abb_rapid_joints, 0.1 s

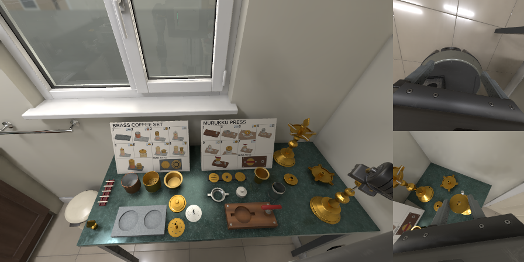R joints 40 103 -72 131 -58 -53 -2, 282 -661 1104, 30 -58 -75, -88 -47 0, 43. L joints -16 10 -27 24 1 1 -73, 15 312 523, 11 -2 -99, 97 -21 11, 110. Torso joints 924. Base. Camera 131 -18 1624, 71 -16 -69, -22 -98 0
T_ROB_R: MoveAbsJ [40.2,103.0,-71.8,130.6,-58.2,-52.6,-2.4], vmax, fine, tool0;
T_ROB_R: g_MoveTo 43.2;
T_ROB_L: MoveAbsJ [-16.4,9.8,-27.4,24.3,0.9,0.9,-73.4], vmax, fine, tool0;
T_ROB_L: g_MoveTo 110.0;
Set_torso [924.0];
Set_base [0.0,0.0,0.0];

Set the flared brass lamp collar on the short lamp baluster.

T_ROB_R: MoveAbsJ [40.5,103.7,-72.7,128.4,-55.0,-51.3,-5.6], vmax, fine, tool0;
T_ROB_R: g_MoveTo 33.3;
